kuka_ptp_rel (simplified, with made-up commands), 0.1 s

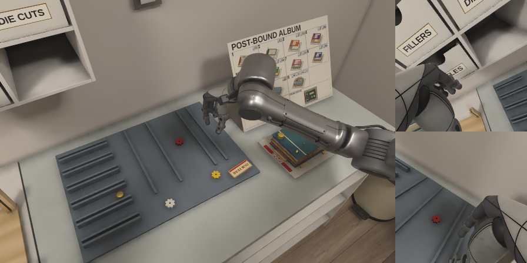R joints 25 29 -25 110 22 -88 49, 635 -220 906, -8 16 -98, 99 -12 -10, 19, tips 14 26 134, 17 75 136, 6 47 80, -11 44 71. L joints 64 64 -48 117 58 -85 63, 673 251 1166, 0 0 -100, -100 0 0, 104, tips 9 10 133, 25 -112 135, 7 -113 135, -11 -113 131. Torso joints 788. Base. Camera 253 168 1473, 51 -44 -74, -65 -76 0

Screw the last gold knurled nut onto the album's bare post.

R: PTP_REL {A1 2.38, A2 -0.78, A3 -1.10, A4 -2.83, A5 3.28, A6 2.65, A7 -4.29}
R: GRIP(19.3)
L: PTP_REL {A1 0.00, A2 0.03, A3 0.02, A4 0.07, A5 0.01, A6 -0.02, A7 0.03}
